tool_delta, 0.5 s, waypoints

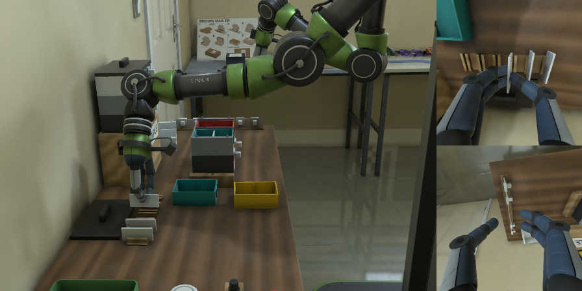R 118 326 1610, -25 97 1, -8 -1 -100, 36, tips 0 -27 146, 12 26 146, -12 26 146. L -183 469 953, 1 100 7, -12 7 -99, 0, tips 0 7 144, 12 -8 146, -12 -7 146. Base. Camera 542, -1 35 94, 100 3 0

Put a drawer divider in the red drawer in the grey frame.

R500500500500500500499t500500500i500500500m500500500 L530410429502504549500t500473483i500524487m500525486 B500500500
